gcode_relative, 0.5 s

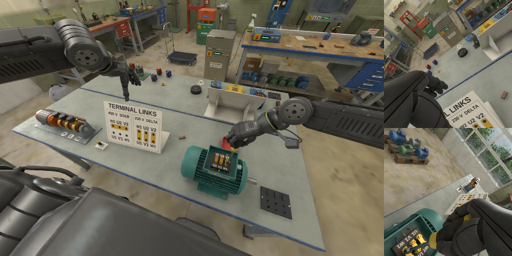R 426 -53 401, 7 1 -100, -23 97 -1, 22, tips 12 28 105, 18 61 105, 4 65 104, -10 59 102, -23 60 92. L 443 370 528, 0 0 -100, -98 -21 0, 81, tips 13 10 103, 18 -89 104, 3 -90 105, -11 -90 102, -24 -88 86. Base. Camera 126 26 802, 61 21 -77, 33 -94 0

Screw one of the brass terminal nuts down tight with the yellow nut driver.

T1 G91 G1 X-0.6 Y0.8 Z-8.1 A-0.3 B0.0 C-3.2 S7.1
T2 G91 G1 X0.0 Y0.9 Z-0.2
